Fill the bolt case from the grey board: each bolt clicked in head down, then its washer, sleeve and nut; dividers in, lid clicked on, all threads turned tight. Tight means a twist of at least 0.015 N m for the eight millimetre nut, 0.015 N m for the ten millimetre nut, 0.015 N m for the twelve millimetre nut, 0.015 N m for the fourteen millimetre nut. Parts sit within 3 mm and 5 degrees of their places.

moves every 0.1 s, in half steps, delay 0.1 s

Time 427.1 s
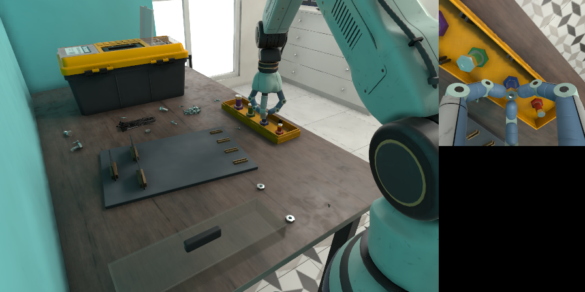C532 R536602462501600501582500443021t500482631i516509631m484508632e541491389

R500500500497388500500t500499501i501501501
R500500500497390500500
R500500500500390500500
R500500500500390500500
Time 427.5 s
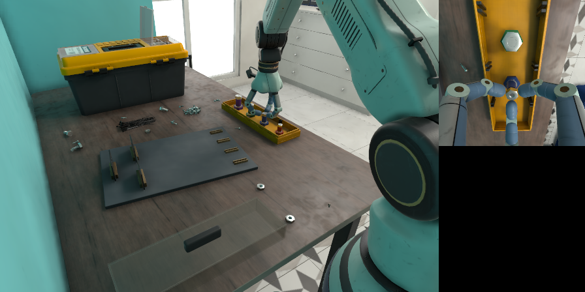C532 R536602462501600501597499523023t500481632i517510632m483509632e541491389

R500500500499390499500m500501500
R500500500499388499500
R499500501499390499500
R500500500499390499500
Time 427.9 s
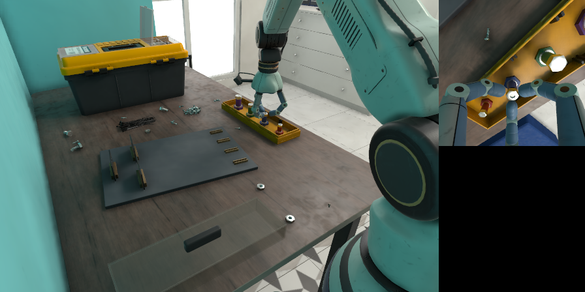C532 R536602462501600501557498582023t500480632i517510632m483510632e541491389

R500500500499390499500
R500500500497390500500
R500500500497390500500
R500500500499388499500
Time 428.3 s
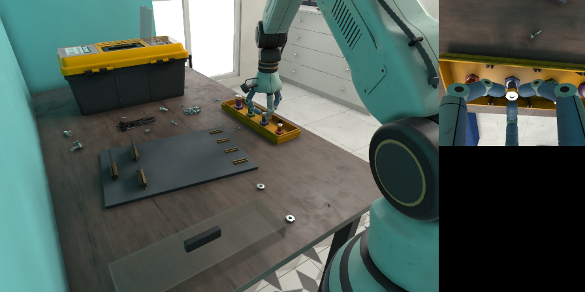C532 R536602462501600501468499595023t500480632i517510632m483510632e541491389

R500500500499390499500
R500500500499390499500
R500500500500390500500
R500500500500390500500
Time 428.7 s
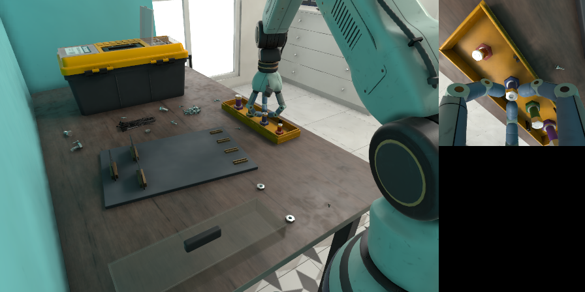C532 R536602462501600501413501550023t500480632i517510632m483510632e541491389

R500500500499390499500
R500500500499390499500
R500500500499388499500
R500500500499388499500
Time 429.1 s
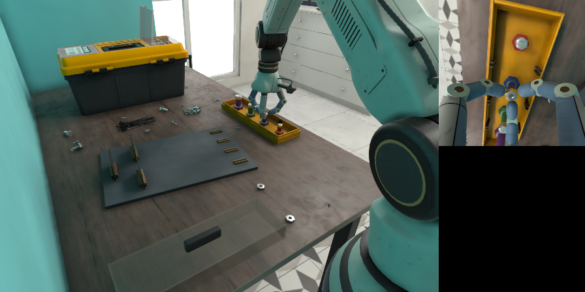C532 R536602462501600501405501470023t500480632i517510632m483510632e541491389

R500500500499388499500
R500500500500390500500
R500500500500398500500
R500500500499434499500
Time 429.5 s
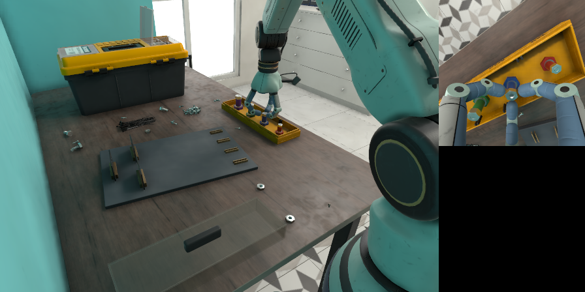C532 R536602462501600501458501409023t500480632i517510632m483510632e541491389

hold
hold
hold
R500500500501502501500t500505500i496498500m504497500
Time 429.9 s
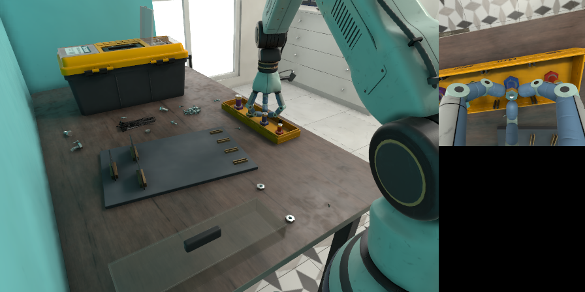C532 R536602462501600501486501401023t500480632i517510632m483510632e541491389

R500500500501504501500
R500498500500504500500i496497500
R500500500500512500500t500499500i500499500m504498500
R500500500500550500500t500502498i497498498m503499498
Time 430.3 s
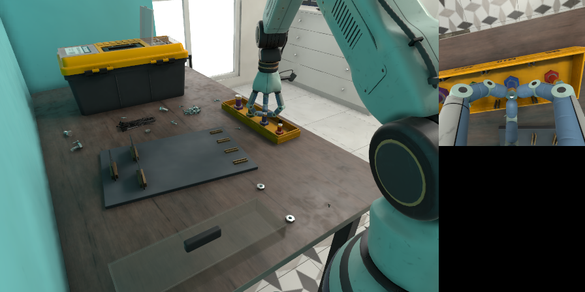C532 R536602462501600501483502401016t500484633i514508633m486508633e541491389

R500500500500588500500t500504497i494497496m506497496
R500502500501606501500t500507495i491495493m508495493
R500500500501610501500t500506496i492495494
R500500500500610500500t500506497m508496495
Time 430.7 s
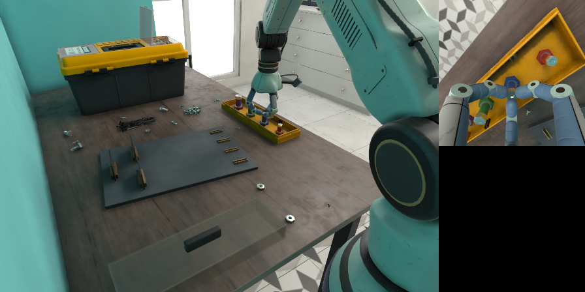C532 R536602462501600502427502432013t500485631i512508631m487507632e541491389

R500502500500610500500t500505498i494495496
R500502500501612501500
R500502500501612501500
R500502500501612501500
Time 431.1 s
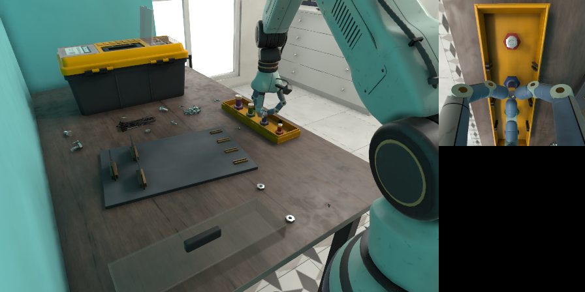C532 R536602462501600501400501508012t500486631i512507631m488506631e541491389

R500502500500610500500
R500502500500610500500
R500502500501610501500
R501502499503610500500
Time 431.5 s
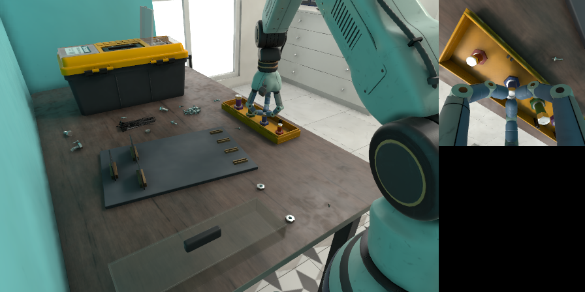C532 R536602462501600501438500579012t500486631i512507631m488506632e541491389

R501502499501610501500
R500504500501612501500
R500504500501610501500
R500502500501610501500
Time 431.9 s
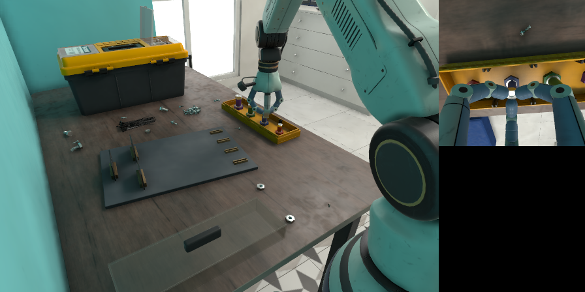C532 R536602462501600501527499596012t500486631i512508631m488507632e541491389

R500502500501610501500
R500504500500612500500
R500504500500610500500
R500504500503610500500
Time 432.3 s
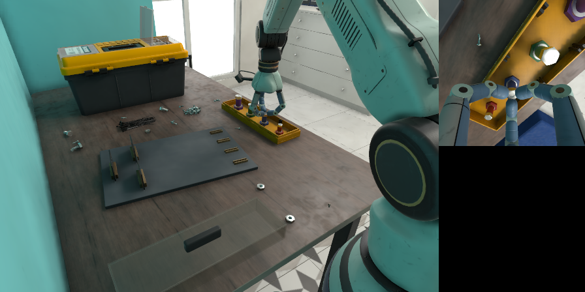C532 R536602462501600500584499554012t500486631i512508631m488507632e541491389

R500504500503610500500
R500502500501610501500
R500502500501610501500
R500504500501610501500
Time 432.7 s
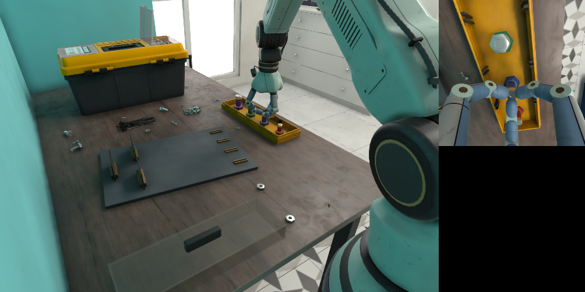C532 R536602462500600501597500474012t500486631i512507631m488507631e541491389

R500504500500610500500
R500504500500610500500
R500504500501604499500i494494496m508496495
R500502500501564499500
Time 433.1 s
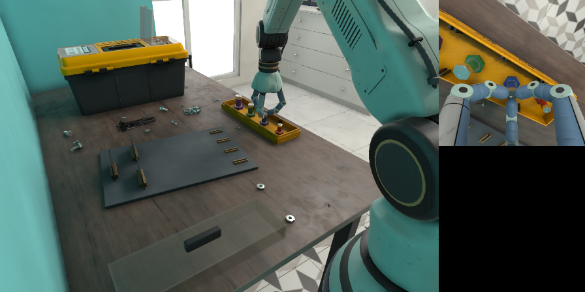C532 R536602462501600501538501408012t500486631i512507631m488506631e541491389

R500502500500522500500
hold
hold
R500504500500496500500t500502499i497497498m504498497
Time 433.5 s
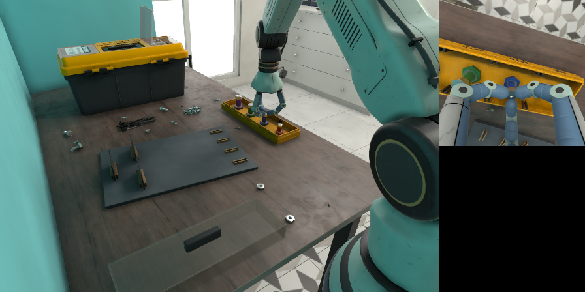C532 R536602462501600501529501404012t500486631i512507632m488506632e541491389

Rt500501500i499500500m501500500
R500504500500494500500t500498500i502501500m498501500
R500504500500486500500t500496500i504502500m496502500
R500502500500450500500
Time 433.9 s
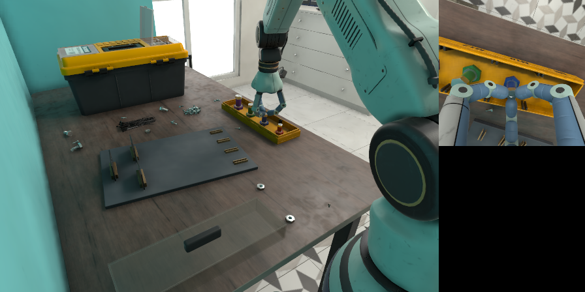C532 R536602462501600501532501405013t500485631i512508631m487507631e541491389

R500500500500410500500t500497500
R500500500499392499500i502501501m498501501
R500500500499390499500t500499501m499501501
R499500501499392499500t500499501m499501501
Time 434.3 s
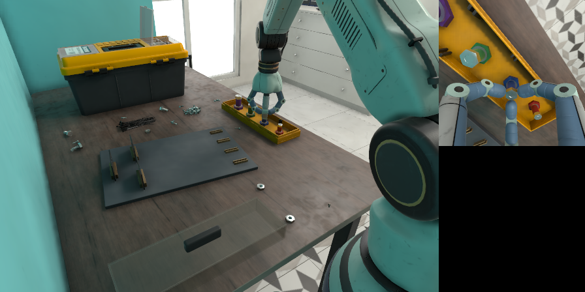C532 R536603462501600501588500453021t500481632i516509632m484509632e541491389

R500498500500390500500i501501500m499501500
R500500500500390500500
R501500501499388499500i501500500
R500500500499388499500
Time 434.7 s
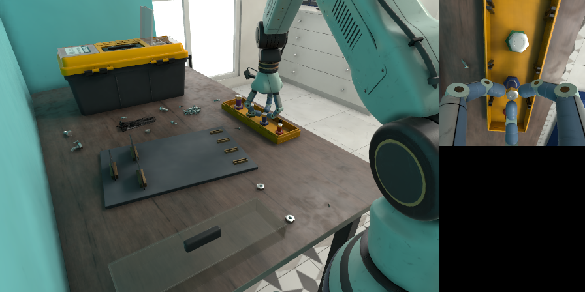C532 R536602462501600501594499533023t500480632i517510632m483509632e541491389

R500500500497390500500
R500500500497390500500
R500500500499390499500
R500500500499390499500
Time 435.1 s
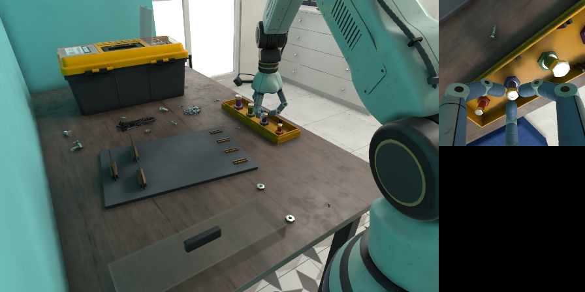C532 R536602462501600501548499588023t500480632i517510632m483509632e541491389

R500500500499390499500
R500500500499390499500
R500500500499390499500
R500500500497390500500
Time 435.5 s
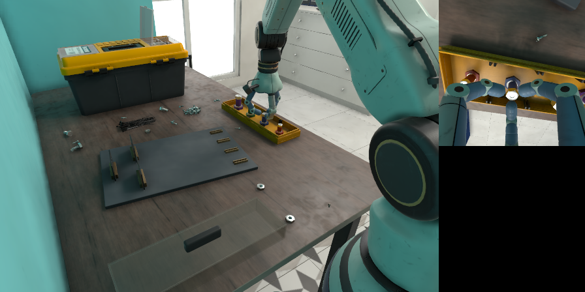C532 R536602462502600501458500591023t500480632i517510632m483509632e541491389

R500500500497390500500
R500500500500390500500
R500500500500388500500
R500500500499390499500
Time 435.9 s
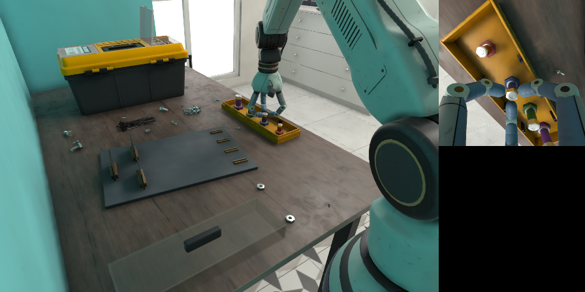C532 R536602462501600501408500540023t500480632i517510632m483509632e541491389

R500500500499392499500
R500500500499390499500
R500500500499388499500
R500500500499390499500
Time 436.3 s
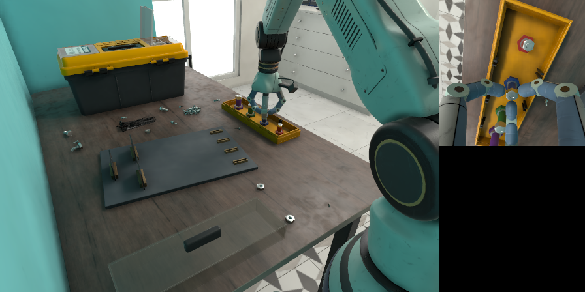C532 R536602462501600501413502450023t500480632i517510632m483509632e541491389

R500500500499390499500
R500500500499390499500
R500500500500398500500
R500500500500436500500
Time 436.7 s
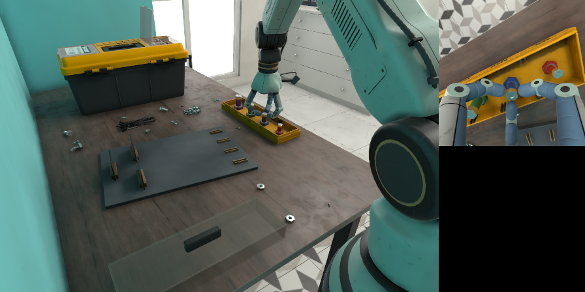C532 R536602462501600502476502403023t500480632i517510632m483509632e541491389

R500500500500476500500
hold
hold
R500500500500504500500t500505500i496498500m504498500
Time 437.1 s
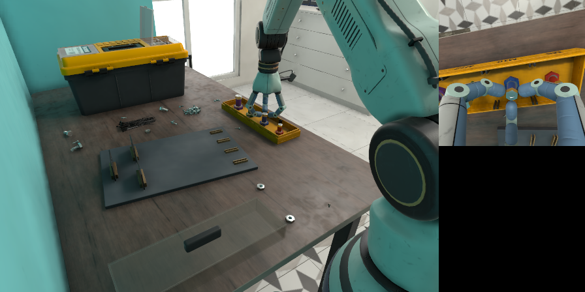C532 R536602462501600502486502401023t500480632i517510632m483509632e541491389

hold
R500500500500504500500
R500500500500512500500t500499500i496498500m504498500
R500500500500550500500t500501499i498499499m502499499
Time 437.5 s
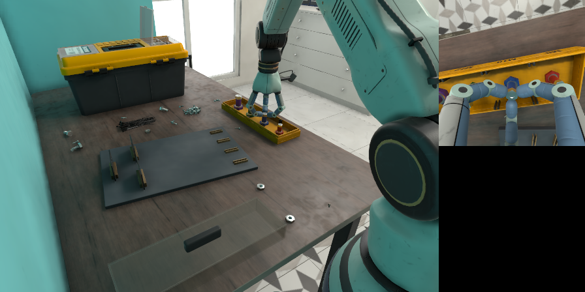C532 R536602462501600502483502402017t500484633i514508632m486508633e541491389

R500500500500588500500t500504497i495497496m505497496
R500502500501606501500t500507496i492496494m508496494
R500502500501610501500
R500500500501612501500
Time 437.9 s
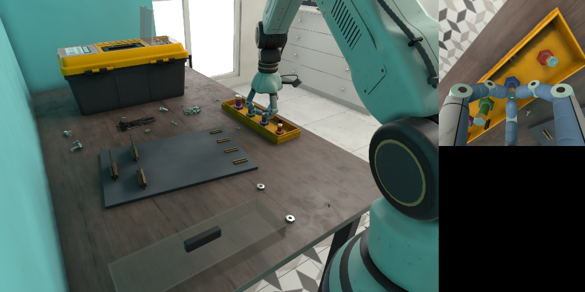C532 R536602462501600501427502432014t500485632i513507632m487507632e541491389

R500500500501612501500i493495495m508496495
R500500500501610501500
R500500500501610501500
R500500500501612501500
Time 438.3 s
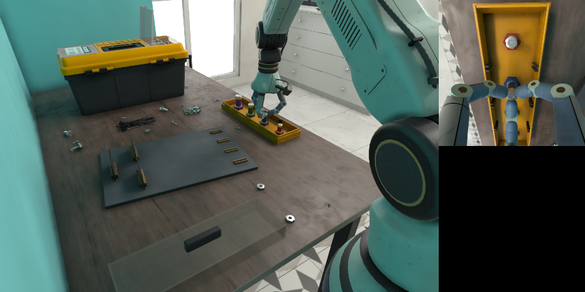C532 R536602462501600502402501519014t500485632i513507632m487507632e541491389

R500500500501610501500
R500500500501610501500
R500500500501610501500
R500500500501610501500
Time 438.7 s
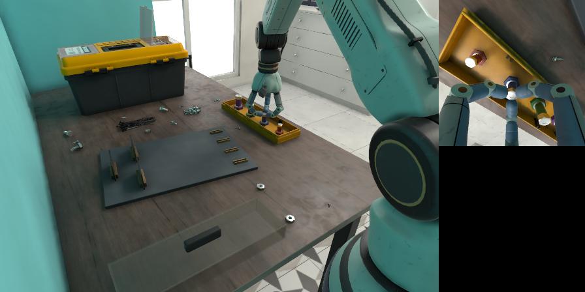C532 R536602462501600502448499585014t500485632i513507632m487508632e541491389

R500500500501610501500
R500500500501610501500
R500500500501610501500
R500500500501610501500
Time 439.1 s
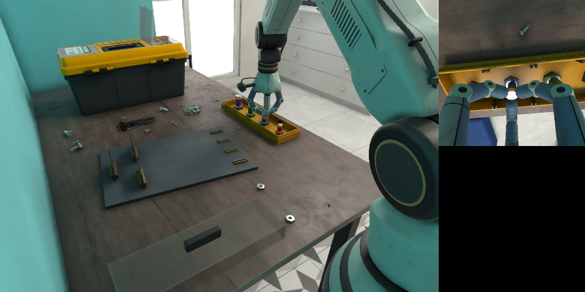C532 R536602462501600501518498598014t500485632i513507632m487508632e541491389

R500500500501610501500
R500502500501610501500
R500502500501610501500
R500500500501610501500m507494495
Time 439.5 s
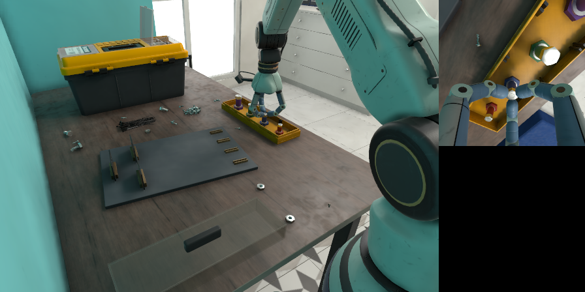C532 R536603462501600501585499553014t500485632i514507632m487508632e541491389

R500502500501612501500
R500502500501610501500
R500502500501610501500t500504498i492499496m505494496
R500504500500610500500
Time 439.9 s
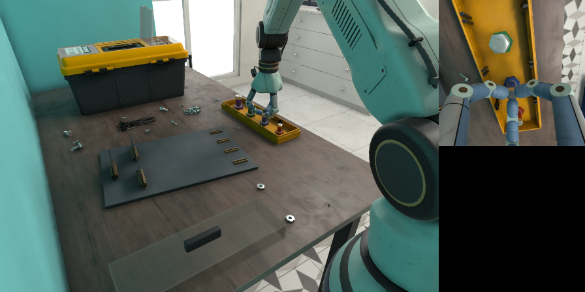C532 R536602462500600501593500463012t500486631i513505631m488508631e541491389

R500504500500610500500
R500504500503610500500m505493496
R500500500500476500500m504491495
Ri490502495m504488495
